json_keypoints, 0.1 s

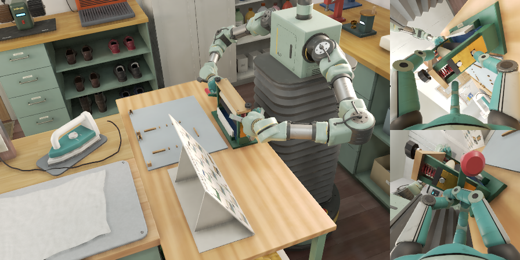R 368 -79 980, 6 100 4, -2 4 -100, 12, tips 0 2 136, 5 -18 134, 15 15 134. L 395 220 1030, -7 -90 -42, 3 42 -91, 86, tips 0 49 147, 45 -26 147, -45 -26 147. Base. Camera 895 1306 1875, -21 -78 -59, -94 32 -9
{"right": {"points": [361.4, -198.9, 976.1, 368.7, -79.7, 996.5, 367.9, -78.5, 964.3], "thumb": [0.0, 2.2, 136.3], "index": [4.8, -18.2, 133.7], "middle": [15.1, 14.9, 134.0]}, "left": {"points": [403.2, 328.5, 1081.1, 397.0, 242.3, 982.4, 393.7, 197.6, 1078.6], "thumb": [0.0, 48.6, 146.7], "index": [45.4, -26.0, 146.5], "middle": [-45.4, -26.0, 146.5]}, "base": [0.0, 0.0, 0.000]}

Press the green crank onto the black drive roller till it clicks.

{"right": {"points": [364.6, -200.3, 974.9, 372.3, -81.4, 1003.1, 371.1, -79.7, 955.1], "thumb": [0.0, 14.3, 128.9], "index": [-21.7, -12.3, 119.1], "middle": [21.9, -12.7, 119.1]}, "left": {"points": [404.9, 327.3, 1080.6, 398.4, 241.7, 980.6, 395.2, 195.9, 1079.4], "thumb": [0.0, 52.1, 146.6], "index": [45.3, -25.8, 146.9], "middle": [-45.3, -25.8, 146.9]}, "base": [0.1, -0.1, -0.001]}
